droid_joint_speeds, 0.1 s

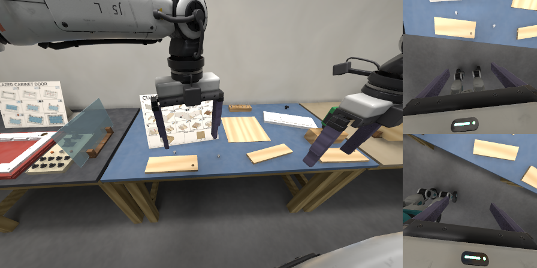R joints 43 106 -21 123 -67 103 -153, 278 -426 295, 0 0 -100, 0 -100 0, 128. L joints 123 -6 -104 68 -53 88 -111, 432 -85 315, 0 0 -100, 0 -100 0, 128. Torso joints 386. Base. Camera 151 -26 565, 73 -23 -64, -30 -95 0

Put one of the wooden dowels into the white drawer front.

[-0.07, -0.08, 0.07, -0.04, -0.04, 0.04, 0.02, 0.00, -0.03, -0.02, -0.01, -0.07, 0.00, 0.02, -0.04, 0.00, 0.000, 0.070, 0.000, -0.04]
